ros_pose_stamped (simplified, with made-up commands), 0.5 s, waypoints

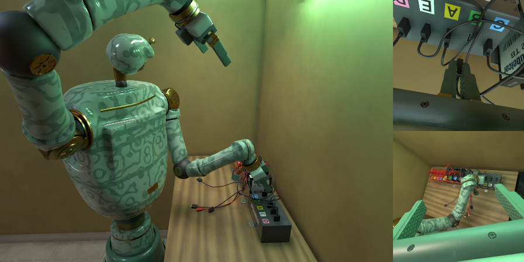R 383 37 692, 23 68 -69, 80 -54 -27, 110. L 522 275 162, 48 26 -84, -49 87 -1, 8. Base. Camera 645 -542 700, -46 82 -34, 88 48 -2
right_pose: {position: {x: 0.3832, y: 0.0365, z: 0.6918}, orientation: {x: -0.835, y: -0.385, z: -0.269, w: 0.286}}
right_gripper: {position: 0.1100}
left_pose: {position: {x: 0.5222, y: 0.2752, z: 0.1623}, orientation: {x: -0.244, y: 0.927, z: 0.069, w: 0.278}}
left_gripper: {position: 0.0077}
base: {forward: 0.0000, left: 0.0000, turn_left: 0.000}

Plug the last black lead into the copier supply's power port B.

right_pose: {position: {x: 0.3836, y: 0.0361, z: 0.6917}, orientation: {x: -0.835, y: -0.385, z: -0.269, w: 0.286}}
left_pose: {position: {x: 0.5190, y: 0.2726, z: 0.1570}, orientation: {x: -0.244, y: 0.927, z: 0.068, w: 0.277}}
left_gripper: {position: 0.0000}
